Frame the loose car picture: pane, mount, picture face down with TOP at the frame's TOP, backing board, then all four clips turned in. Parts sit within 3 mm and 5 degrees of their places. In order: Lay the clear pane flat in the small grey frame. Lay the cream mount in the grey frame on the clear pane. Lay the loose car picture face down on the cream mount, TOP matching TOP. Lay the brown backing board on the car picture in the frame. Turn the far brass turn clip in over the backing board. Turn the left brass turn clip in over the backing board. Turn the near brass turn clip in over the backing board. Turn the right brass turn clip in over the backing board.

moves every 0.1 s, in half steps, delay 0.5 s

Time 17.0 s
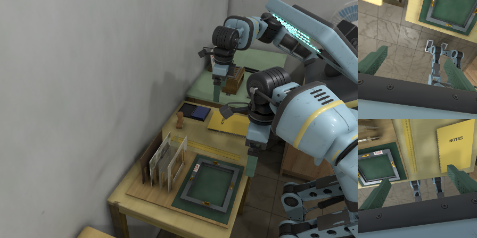C536 R538645488500600500534500594110e590601544 L548633386500600501534499594110e591593324

hold
R500494500e496506500 L500494500
R500480500e492510501 L502480500e508476501
R500462500500500502500e492502499 L502464500e512456503
R502450500e494490496 L500452500500500502500e514446505
R502448500e495482492 L500450500e512446505
R500456500e497480492 L500456500e508450503
R498458500e499476492 L500458500e506450504
R500462500e500476494 L500462500e506452504
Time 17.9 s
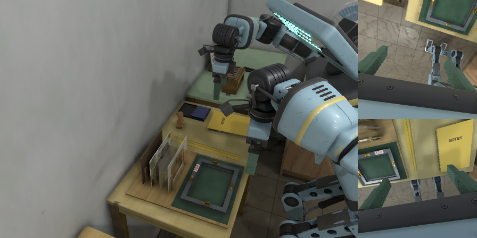C536 R538640488499600500534500594110e589602544 L548628386500600501534499594110e593588324

R500468500e500480494 L500466500e504454504
R498482500e500486496 L498478500e502458502
R498496500500500498500e498496496 L498494500500500498500
Re498504498
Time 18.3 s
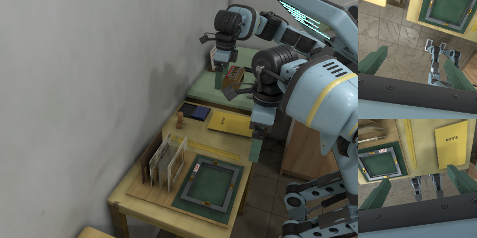C536 R538629488499600500534500594110e588597542 L548618386499600501534499594110e595577325

R500504500
L500496500
hold
B500501500
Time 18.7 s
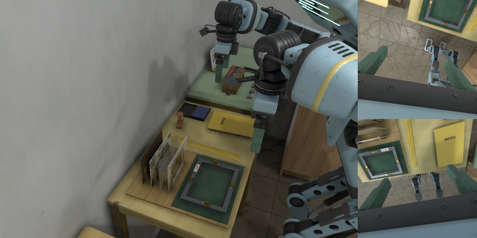C536 R538625488499600500534500594110e588594541 L548613386500600501534499594110e596568326

B503505499
B507512498
B511519496
B514525495
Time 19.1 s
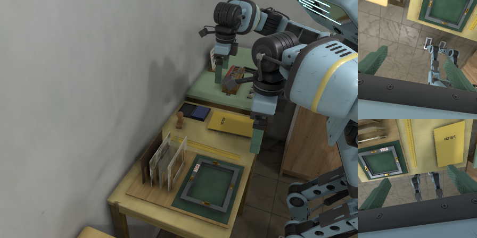C536 R538625488500600500534500594110e588595541 L548613386500600501534499594110e595569326

B517529495
B518532494
B519533494
B518532494
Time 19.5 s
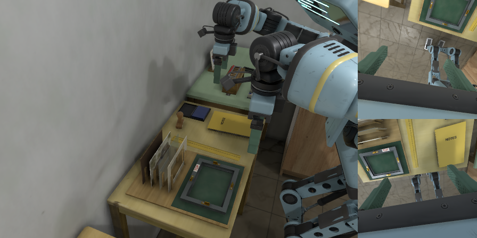C536 R535625485499600500534500594110e585595538 L544613384500600501535499594110e591569323

B516528495
B513524495
B510518496
B507511498
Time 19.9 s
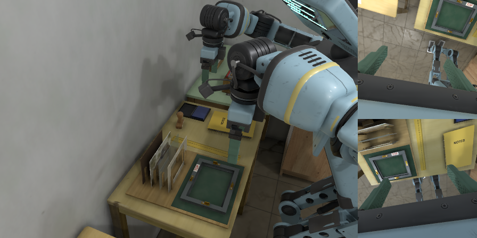C536 R524625477500600500536500593110e574595529 L531613375500600501536499593110e577569314

hold
hold
hold
hold
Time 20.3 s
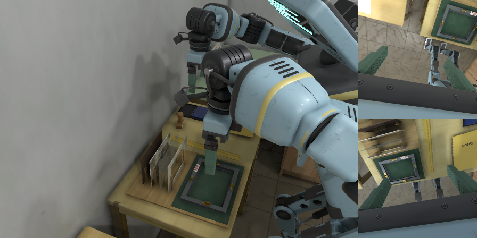C536 R514625471500600500538500593110e566594522 L520614369500600501538499593110e565569307

hold
hold
hold
hold
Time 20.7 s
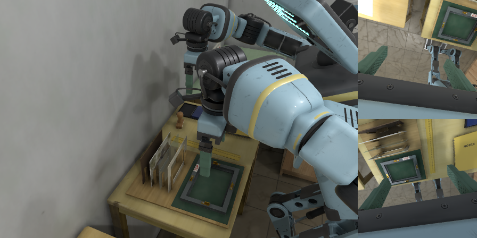C536 R514625471500600500538500593110e565594522 L520613369500600501538499593110e564569306

hold
L498502502500502500460
L493512519500510500460
L489526539500520500460
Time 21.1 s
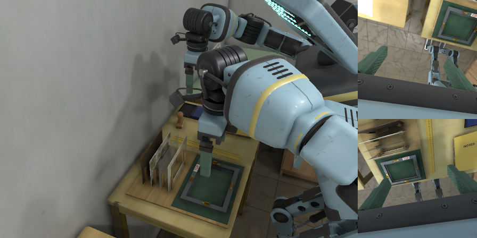C536 R514625470500600500538500593110e565594522 L519613368500600501538499593110e564569306

L481542560500532500460
L474552574500542500460
L472556582500546500462
L470558585500546500500
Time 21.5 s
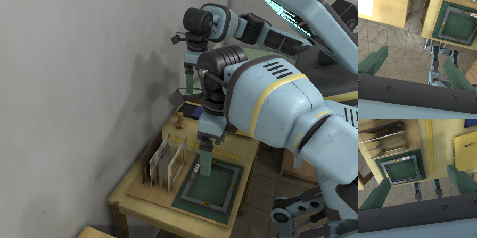C536 R514625470500600500538500593110e565594522 L519614370500600501540499591093e563568307

L470558585502546500500
L472558584502546502500
L473558586502546502500e425522570
L473558586500548500500e415550563
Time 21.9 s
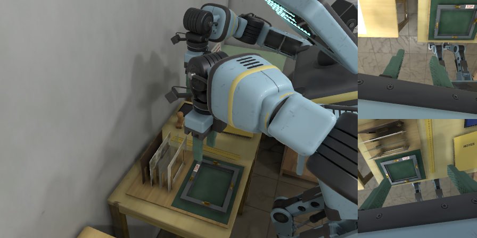C536 R514625470500600500538500593110e565594522 L514625385501600500565500576036e552562319

L470558585500548500500e416564561
L470558583502546500500e425570562
L470558585502546502500e433576563
L472556582502544502500e441580565
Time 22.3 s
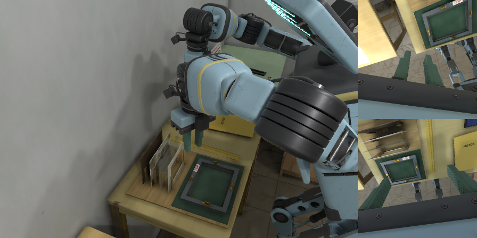C536 R514625470500600500538500593110e565594522 L508637403500600500587500550026e537562335

L477546568502536500500e456570556
L482534552502528500500e471552544
L485530543500526502500e477554534
L487528541500524502500e472588528
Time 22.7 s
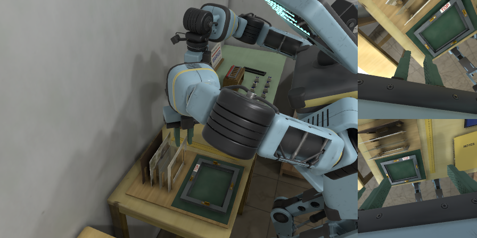C536 R514625470500600500538500593110e565594522 L502650421500600500599500517026e521577349

Re498502500 L490524531500516500500e473624518
L491514513e485604509
Le496548500
hold
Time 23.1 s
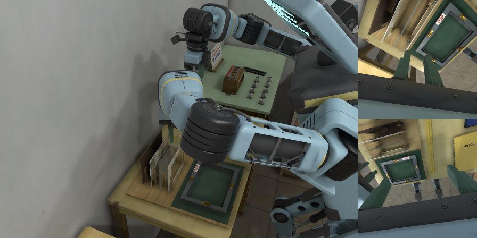C536 R514625470500600500538500593110e565594522 L498658434500600500600500492026e513590360

hold
hold
hold
hold
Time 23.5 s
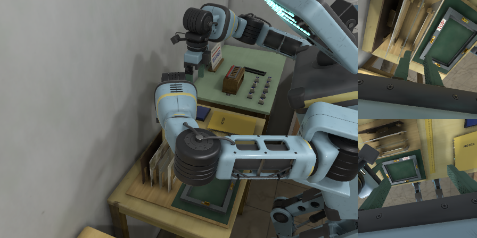C536 R514625470500600500538500593110e565595522 L496661438500600500599500485026e509609362

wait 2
L500500498 B500499500
L498500496 B500498500
L498500494 B500497500
L497500492 B500496500
L495500490 B500494500
L495500488 B500493500
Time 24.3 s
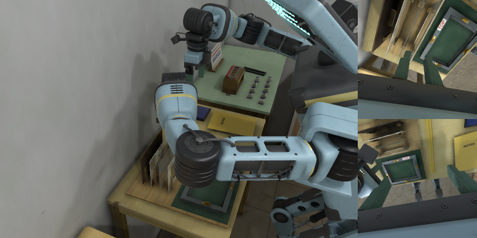C536 R514625470500600500538500593110e565595522 L496661438500600500599500485026e509609362

L495500488 B500493500
L495500484 B500492500
L493500483 B500491500
L493500483 B500490500
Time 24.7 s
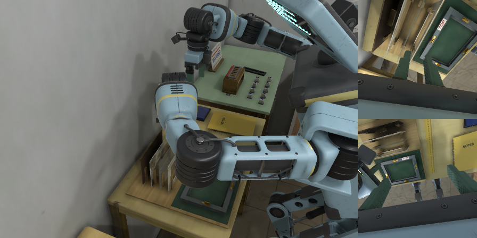C536 R514625472500600500538500593110e566595524 L496661437500600500599500485026e510609362

L492500481 B500489500
L492500479 B500488500
L490500477 B500488500
L490500475e504508478 B500487500
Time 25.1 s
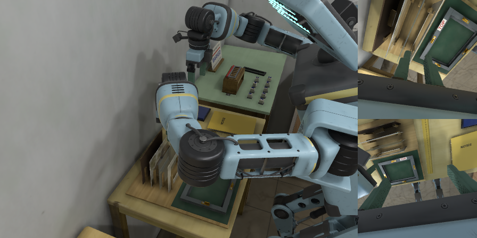C536 R515625475500600500538500593110e567595527 L496661437500600500599500485026e512609362

L490500475 B500486500
L490502473 B500485500
L488498473 B500485500
L488500471 B500485500
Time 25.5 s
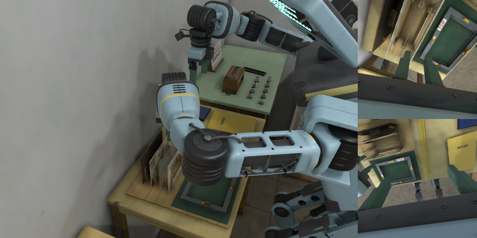C536 R517625479500600500538500593110e569595532 L496661438500600500599500485026e515609363

L488500469 B500484500
L488500469 B500484500
L488500471 B500483500
L488500469 B500483500
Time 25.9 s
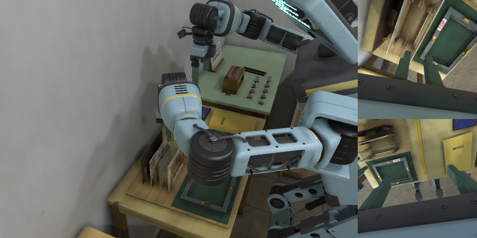C536 R520625485500600500538500593110e571595537 L496661438500600500599500485026e518610364

L488500469e510506473 B500483500
L488500469e508510477 B500483500
L487500467 B500483500
L487500467 B500483500
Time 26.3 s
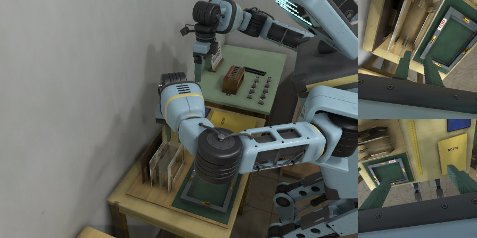C536 R522625492500600500538500593110e574595544 L496661437500600500599500485026e522609365

L488498469 B500483500
L488500469 B500483500
L488500469 B500483500
L488502469 B500483500
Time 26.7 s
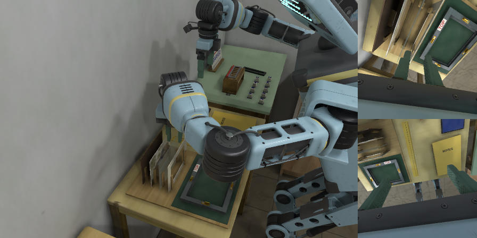C536 R525625498500600500538500593110e577595551 L496661437500600500599500485026e527611367

L488500471 B500484500
L488500471 B500485500
L488500471 B500485500
L488500471 B500485500
